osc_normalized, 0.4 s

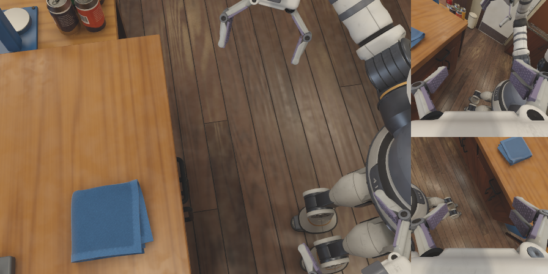R 343 -218 1159, 27 50 -82, 90 -43 3, 120. L 289 104 1180, 12 -86 -50, -86 -34 37, 120. Camera 502 186 1769, -6 -39 -92, -99 15 0

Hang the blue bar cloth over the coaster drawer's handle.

[0.000, 0.000, 0.000, 0.000, 0.000, 0.000, -1.00, 0.566, -0.111, -0.192, 0.071, -0.101, 0.231, -1.00]
